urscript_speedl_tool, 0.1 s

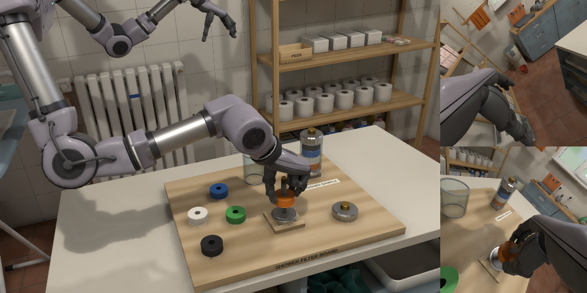R 105 492 690, -1 100 0, 85 1 52, 41, tips 15 18 124, 23 74 125, 5 73 125, -12 42 56, -28 40 51. L -28 298 1461, 0 100 0, -96 0 -28, 96, tips 15 12 123, 26 -105 124, 5 -106 125, -16 -106 122, -40 -102 103. Base. Camera 593, -4 47 88, 100 8 0

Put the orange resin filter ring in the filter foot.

speedl(in_tool([-0.005, -0.004, 0.065, 0.00, 0.00, 0.00]), a=5) # right
rq_move(186) # right
set_thumb([0.000, 0.000, 0.000]) # right
set_index([0.000, 0.000, 0.000]) # right
set_middle([0.000, 0.000, 0.000]) # right
set_ring([0.000, 0.000, 0.000]) # right
set_little([0.000, 0.000, 0.000]) # right
speedl(in_tool([0.000, 0.000, 0.000, 0.00, 0.00, 0.00]), a=5) # left
rq_move(0) # left
set_thumb([0.000, 0.000, 0.000]) # left
set_index([0.000, 0.000, 0.000]) # left
set_middle([0.000, 0.000, 0.000]) # left
set_ring([0.000, 0.000, 0.000]) # left
set_little([0.000, 0.000, 0.000]) # left
set_base([0.000, 0.000, 0.00])
